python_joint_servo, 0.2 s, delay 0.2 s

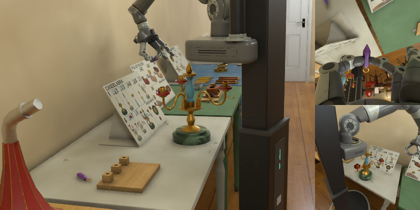R joints 25 59 4 61 -40 96 54, 619 -274 1109, -35 0 -94, -19 -98 7, 10, tips 0 -20 157, 30 108 170, 0 13 160, -30 108 170. Torso joints 974. Base. Camera -650 1434 1374, 58 -78 -24, -81 -58 -5
arm.servo_j([0.432, 1.023, 0.071, 1.067, -0.699, 1.669, 0.950])
arm.gripper.move(0.010)
arm.move_thumb(0.000, -0.020, 0.157)
arm.move_index(0.030, 0.108, 0.170)
arm.move_middle(0.000, 0.013, 0.160)
arm.move_ring(-0.030, 0.108, 0.170)
torso.move(0.974)
base.move(0.000, 0.000, 0.000)

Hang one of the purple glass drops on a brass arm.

arm.servo_j([0.439, 1.171, 0.024, 1.065, -0.709, 1.954, 0.949])
arm.gripper.move(0.000)
arm.move_thumb(0.000, -0.018, 0.157)
arm.move_index(0.030, 0.105, 0.171)
arm.move_middle(0.000, 0.009, 0.158)
arm.move_ring(-0.030, 0.105, 0.171)
